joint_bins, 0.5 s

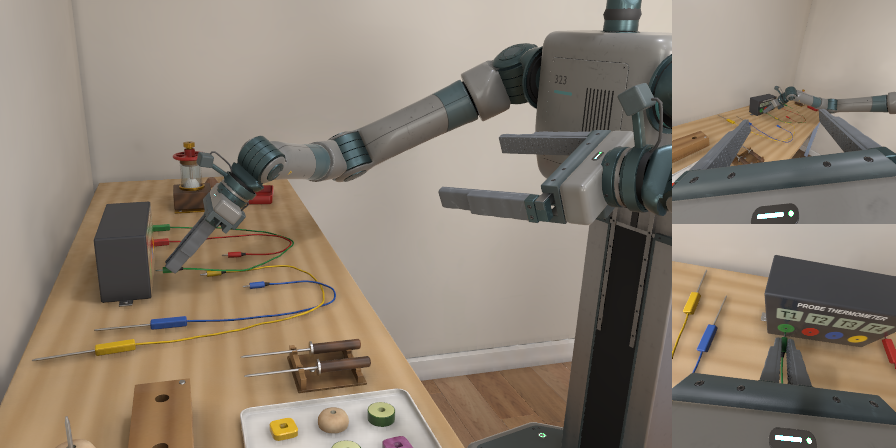R joints 59 27 -54 79 -155 76 -128, 864 -259 53, 65 -15 -74, -22 -98 0, 11. L joints 30 57 -7 106 -52 63 -29, 585 281 322, 30 -95 -12, -89 -32 33, 128. Torso joints 722. Base. Camera 1095 909 509, -42 -85 -31, -90 44 0

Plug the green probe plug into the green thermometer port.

132 125 127 115 130 122 124 0 128 128 128 128 128 128 128 255 128 128 128 128
